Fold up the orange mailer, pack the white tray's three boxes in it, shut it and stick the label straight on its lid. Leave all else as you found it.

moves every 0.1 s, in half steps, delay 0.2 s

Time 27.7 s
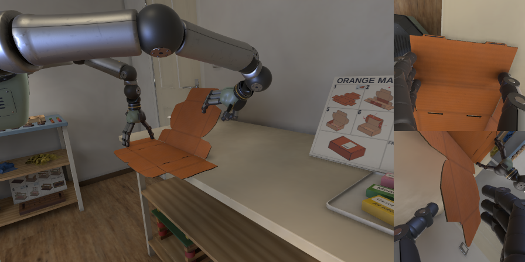C515 R513537468448551569423437489061t500461645i523540647m500540647r477540647e478478378 L421576532500600499580501561126t500570647i523429648m500426647r477431648e359470552

R445504444488486468500 L496482503500466502500t500505498i500500499m500501500r500498500
R433506455486484468500e486446440 L500472498500466500500t500505498i500501500r500497499
R425508470486484468500 L508474489500466500500t500503499i500502500r500497498
R418514479486486468500e485472460 L512482485500466500500t500501499
R417518485486486468500e489486464 L515490480500466500500
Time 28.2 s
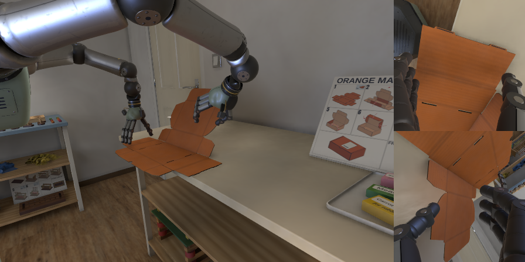C515 R499540452458572556410461483060t500461645i523538647m500538647r477538647e475463357 L422571532499600498558502581126t500576645i523425646m500426647r477428648e358469552

R417516487488484468500e489484474 L517494476500466500500
R417514487488484468500 L520496472500466500500
R415518485486486470500e495492489 L520498470500466500500
R417516487486486470500e501500496 L520496472500468500500
R415518487486486468500e501492510 L520498472500468500500e532492484
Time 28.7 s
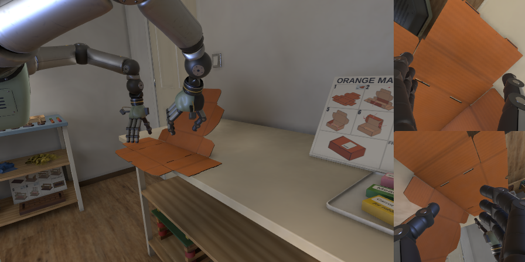C515 R480545448475586543404485475060t500461645i523538647m500538647r477538647e471459349 L426569526499600498532502595126t500576645i523426647m500426647r477426647e362470550

R418520493488486468500e504482531 L520500472500468500500e533484480
R419524501488486468500e509476556 L520496472500466500500e531492482
R422530512488486468500 L520498472500466500500
R422534522488486468500 L520498472500468498500
R420536526488486470500 L520498472500468498500
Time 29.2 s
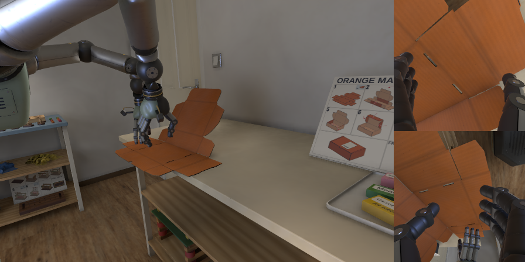C515 R458551446498595531408510463060t500461645i523538647m500538647r477538647e472456354 L433569519499600499501501600126t500576645i523426647m500426647r477426647e370468546

R420538526488486470500 L520498472500466500500e529496480
R422538524488486468500 L520500472500466500500e531490476
R427534520488486470500e453508683 L518500472500468500500e529496478
R452520512492492481500 L517504476500468500500e525506481
R479508505 L519510476500468500500
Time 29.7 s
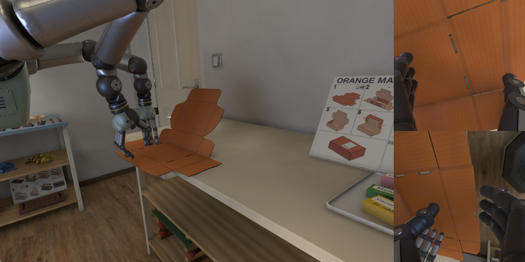C515 R437563452526595520422532447060t500461645i523538647m500538647r477538647e467451405 L439569511500600499467501594126t500576645i523426647m500426647r477426647e378468540

R498500498500500500500 L520514474500468498500
L519516476502470498500
L510512487500480500500
hold
R496500499
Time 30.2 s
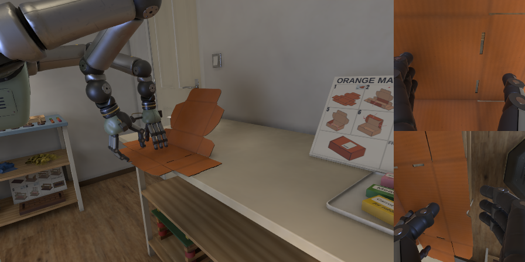C515 R435563453528594519423534446060t500461645i523538647m500538647r477538647e465452411 L444572506500600500443500582126t500576645i523426647m500426647r477426647e383472536

hold
hold
L500498498
R499498496
hold
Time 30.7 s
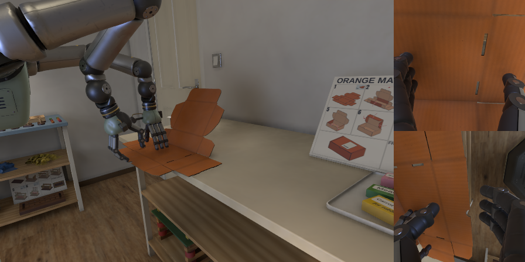C515 R435564453528594519423534446060t500461645i523538647m500538647r477538647e465452411 L444573506500600499442501582126t500576645i523426647m500426647r477426647e383473536

hold
hold
R502528502505498495500 L501508508
R507558507508494489500 L504518515
R511568512510494487500 L502520512
R516558516510494487500 L499516504
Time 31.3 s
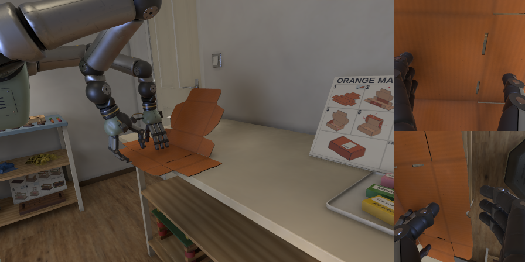C515 R436568453530593522425537446060t500461645i523538647m500538647r477538647e465458414 L444574507500600499442500582126t500576645i523426647m500426647r477426647e383474536

R529538524510496487500 L498514498
R540512530510498489500e505510495 L498518498t500499501
R526486520505500495500e504484488 L498518500
R507464505500500502500 Li500499500
R500456500495500507500 Lt500497501
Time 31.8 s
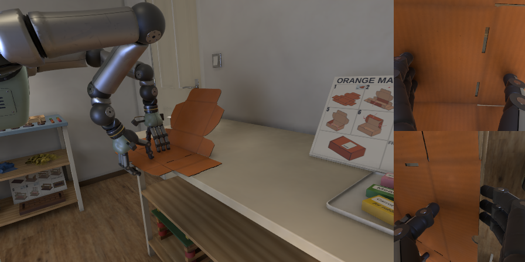C515 R443578459539587530432550447060t500461645i523538647m500538647r477538647e466465417 L445576508501600499442501582126t500578644i523427646m500426647r477427647e384475536

R505456505490500511500 Lt500497501
R513456510490500513500
R518456515490500513500 L496518499t500496502r500499500
R524462517488500515500
R529468522485500518500i500499499m500499499r500499499
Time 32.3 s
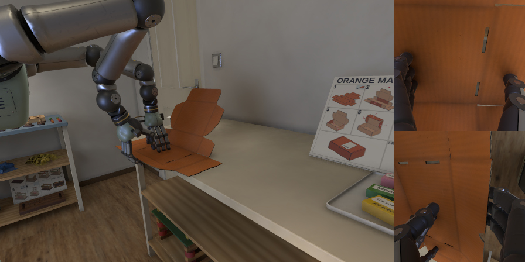C515 R445568460533591526428542444061t500461645i523539647m500539647r477539647e468457409 L445576508500600499442501582126t500577644i523426647m500426646r477426647e384475536

R533474527485500520500i500498499m500498499r500498499 Lt500495502m500501500
R536480529485500518500i500497499m500497499r500497499
R540486532488500516500 Lt500495502
R540494532490502513500i500496499m500496499r500496499e496500512 Lm500501501
R538502531493502509500 Lr500500499
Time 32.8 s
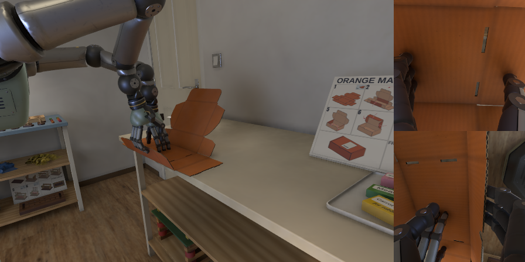C515 R452561466518597514423523440062t500461645i523540647m500540647r477540647e469453402 L445576508500600500442500581126t500577644i523426646m500426646r477426647e384475536

R540510532493500507500i500496500m500495500r500495500
R538520529495500507500i500496500 Lt500495503i500500501
R533524525495500505500r500495500 Lt500494503
R520518515i500496500 Lm500502501
Ri500496500m500496500
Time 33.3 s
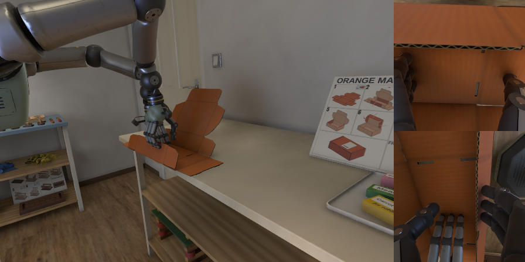C515 R462563474508599506422510439061t500461645i523539646m500539646r477539646e469456406 L445576508500600500442500581126t500577644i523425646m500425646r477426646e384475536

L494518499500502500500r500500501
R502502500r500496500 Li500501500
Rt500498500i500498500m500498500r500498500
R496504499497502504500t500495500i500503500m500502500r500502500 Lm500503501r500501501
R488504498495502507500t500491500i500508500m500507500r500507500
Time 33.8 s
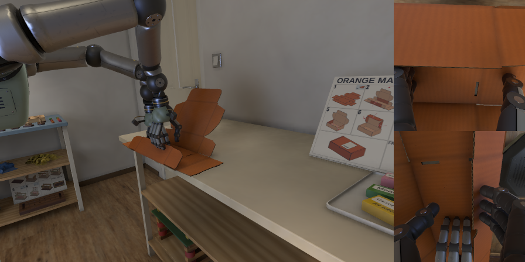C515 R464565476506600505422508439060t500461645i523538646m500538647r477538646e468458408 L445576508500600500442500581126t500576645i523425647m500425647r477425646e384475535

R484506498493500507500t500489500i500513500m500513500r500513500 Li500502500
R482506496491500509500t500488500i500517500m500517500r500517500 Lr500501500
R482506496491500509500t500487500i500519499m500519499r500519499 Lm500503501
R484506496493500509500t500487500i500520498m500520498r500520498
R484506496493500509500t500487500i500518498m500519497r500519498 Lt500494502
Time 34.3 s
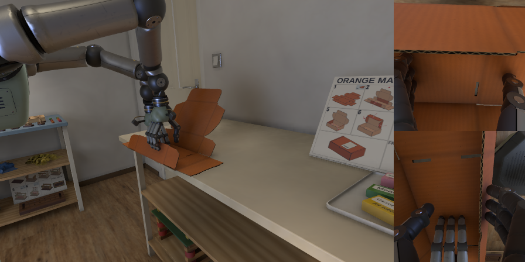C515 R461565475500600500421500439082t500451645i523550647m500550647r477550647e468458410 L445576508500600500442500581126t500576645i523425646m500425646r477425647e384475536

R484504496493500509500t500489500i500509500m500513499r500516498 Li500502501r500502501
R484502498493500509500t500489500i500504501m500506500r500507500 L494518499m500504501
R484504496493500507500t500489500i500503502m500502502r500502502 Lt500494502
R489520494495500505500i500502501r500498502 Li500503501
R491536493t500493500
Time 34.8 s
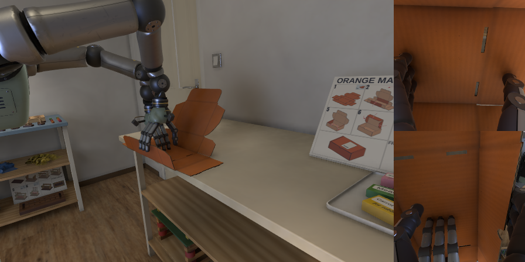C515 R457566474491599493422488439125t500433645i523572646m500574645r477576644e466461414 L445576508500600500442500581126t500576645i523425646m500425646r477425646e384475536

R495532495m500498501
R498524498t500498500i500498501r500497501 Li500503502m500504502
R502518500i500498501m500497501 Lt500493503
R500516500500502498500r500498501 Lr500502500
R489514494500506498500i500498501m500498501r500498501 L491518495500508502500
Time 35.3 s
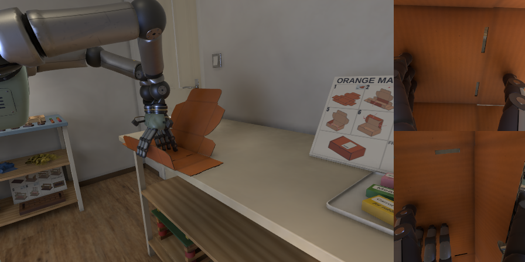C515 R455572473488599491422485439126t500424645i523575646m500575646r477575646e467465415 L445576508501600500442500581126t500576644i523425646m500426646r477426647e384475536

R481512489500510502500 L485518492500514502500t500493503
R485510490500508502500t500503501 L485518492r500502501
R491508493498504502500t500506502r500499501 L489518494i500504502
Rt500508504i500501500 Lt500492503
Rt500510504 Li500505502
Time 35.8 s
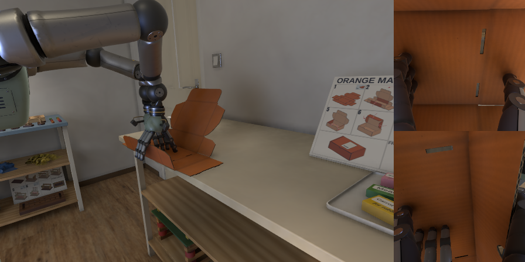C515 R453574472490599494419488443126t500418642i523573647m500573647r477573647e468466413 L445576508501600500445500584126t500576644i523425646m500426647r477427646e384474536

Rt500511505 L491516495500508502500t500494502i500505501m500504501r500503500
Rt500512505 L488500496500520502500t500493501i500507500m500506500r500506500
Rt500513505m500501500 L488480500500534502500t500490500i500510500m500509500r500509500
Rt500513505 L494464503500540500500t500488500i500511500m500510500r500510500
R495506493t500514506 L496454503500538500500t500490500i500510500m500510500r500510500
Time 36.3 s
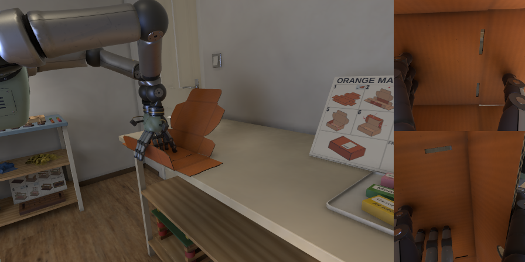C515 R452574472490599493418488443126t500419642i523574647m500573647r477574647e468466413 L444576507500600500450500586126t500575645i523427647m500428647r477429647e383474536

Rt500514505 L496454503500538500500t500492500i500510500m500510500r500510500
Rt500514505 L496454503500536500500t500494500i500504500m500504500r500504500e494462497
L494456503500536500500t500494500i500504500m500504500r500504500
Rt500513505 L491460505502536500500t500499501i500503500m500503500r500503500
R495508493r500499500 L485468506502536500500t500487502i500511501m500510501r500511501
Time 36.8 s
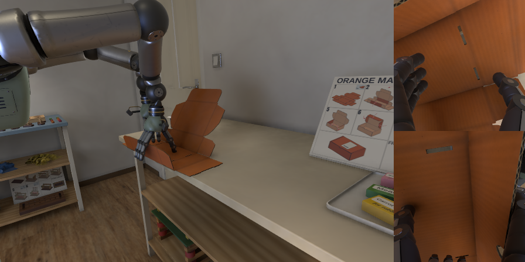C515 R453573472491599494418489443126t500423644i523574647m500574647r477574647e468465413 L443565509500600500483500599100t500560646i523443647m500443647r477443647e381465537

L479474505500536500500t500502499i500502500m500501500r500501500
L473480506500536500500t500499499m500500499
L467486508500536500500t500497499i500501500m500502500r500501500
L462490509500536500500t500484500i500508500m500509500r500508500
L458494509502536500500t500500499i500499500m500499500r500499500
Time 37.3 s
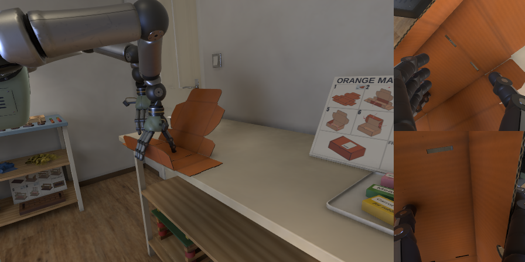C515 R453573473491599494418489443126t500424645i523574647m500574647r477573647e468465413 L438557510500600500518500598091t500556646i523448647m500447647r477448647e376458539

Rr500501500 L457496508502534500500e472486512
L457498508500534502500
L457500508500536502500
L458504509500538500500
L465510507500536500500
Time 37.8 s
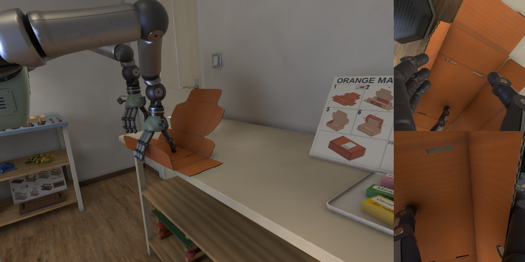C515 R453573472491599494418489444126t500425645i523574647m500574647r477574647e468465413 L427555513500600500550500587088t500553645i523447647m500447647r477447647e367454544

Rr500499500 L473516504502534500500
L480526501502534500500
L486534500500534500500
L490538499500534500500e508512501
Rt500511504 L494538501500534500500
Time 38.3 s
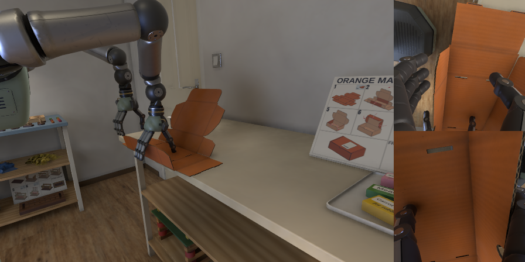C515 R453573473491599494418489444126t500425645i523574647m500574647r477574647e468465413 L418559515500600500576500565091t500555645i523447647m500447647r477447647e361455547

L520528515500520500500
L546516530500506500500
L558508532
Rt500510504 L558506522
L553508493
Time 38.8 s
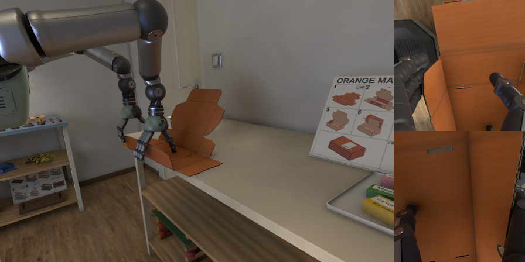C515 R453573472491599494418489444126t500425645i523574647m500574647r477574647e468465413 L422568519500600499589500546092t500555645i523446647m500446647r477447647e364458547

L549510466r500503500
L549508448
L546506440r500503500e558506455
Rt500509503 L545504437r500503500e555506455
L537502447
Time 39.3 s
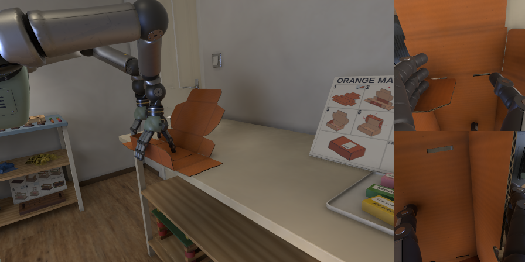C515 R453573472491599494418489444126t500426646i523574647m500574647r477574647e468465413 L436570516500600499589501546092t500555645i523446647m500446647r477445646e376462540

Rt500508503 L503498492
L464494544
L444490569498500498500
L442490571495500495500r500499500
Rm500500499 L446490571489500490500r500498500
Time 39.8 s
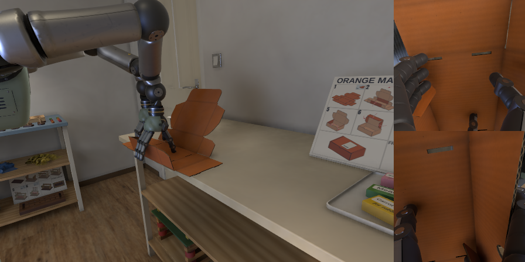C515 R453573472491599494418489443126t500425646i523574647m500574647r477574646e468465413 L440570511500600500589500546092t500555645i523446647m500446647r477448646e380462536

Rt500508502 L448492572485500488500e402504555
L447490576482500485500e392506550
Rt500507502 L452490568482500485500e395518542
Rm500500501 L468494540489500492500e438520524
L490498511
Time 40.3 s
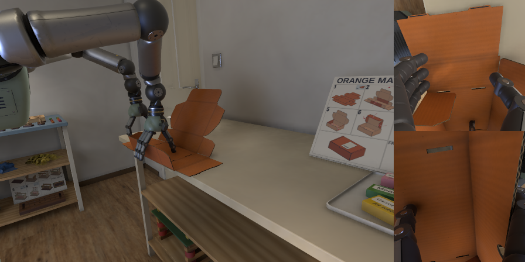C515 R453573472491599494418489444126t500425645i523574647m500574646r477574646e468465413 L426568530509599489589497546092t500556645i523446647m500446647r477446646e354462552

hold
L503498496
hold
Rm500499500
Rt500507504
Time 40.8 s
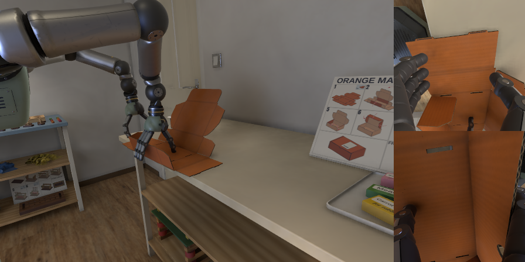C515 R452573472491599494418489444126t500425645i523574647m500574647r477574646e468465413 L422567536513598484589496546092t500556645i523446647m500446647r477446646e346464555

hold
hold
Rt500507503
hold
Rt500507502r500500501 L500498498
